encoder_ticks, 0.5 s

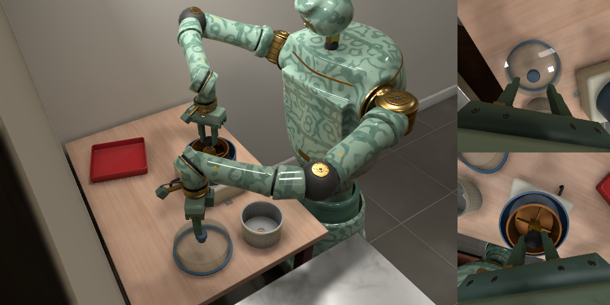R joints 126 33 -112 112 -100 89 -167, 457 -126 952, 0 1 -100, 56 -83 -1, 31. L joints 94 15 -80 63 118 -114 50, 620 105 892, 0 -1 -100, -56 -83 1, 56. Torso joints 245. Base. Camera 877 724 1695, -38 -66 -65, -85 52 -3
3482,2423,776,3327,909,3066,152,31,3120,2222,1142,2765,3387,745,2620,56,245,0,0,2048

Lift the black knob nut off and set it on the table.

3509,2503,751,3309,907,3100,167,1,3136,2195,1138,2846,3422,715,2616,49,245,0,0,2048
